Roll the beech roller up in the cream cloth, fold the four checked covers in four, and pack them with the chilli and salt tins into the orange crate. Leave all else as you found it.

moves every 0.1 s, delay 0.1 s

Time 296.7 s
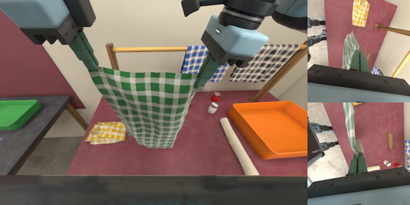C545 R528542306487599510501490599002e604521289 L461531306500597525499475597002e390498273 E500545

R503493475496499495500e499482491 L500510474490500500500
R503494474496499494500 L500510474490500500500
R503497474496500494500 L500511473490500500500
R502497475496500495500 L499509474491500500500
R501498479496499496500 L499508479492500500500
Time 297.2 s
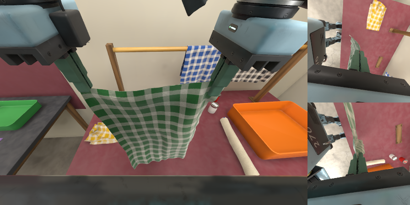C545 R529539292497600503500497600002e603512285 L461537292500600507499493600002e388500273 E500545

R501499485497499497500 L500506485494500500500
R501500493 L501503493
hold
hold
hold
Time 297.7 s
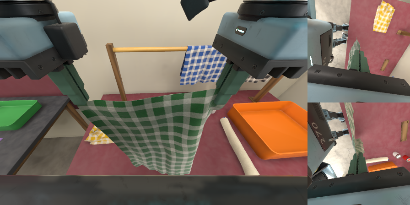C545 R530539287500600500499500600002e602511285 L461539286500600500499500600002e387501273 E500545

hold
hold
hold
hold
hold
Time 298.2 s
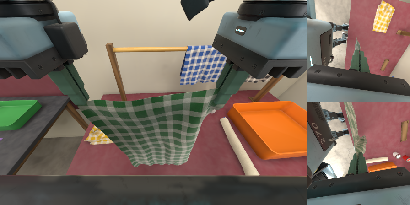C545 R530539287500600500499500600002e602511285 L461539286500600500499500600002e387501273 E500545

hold
hold
hold
hold
hold
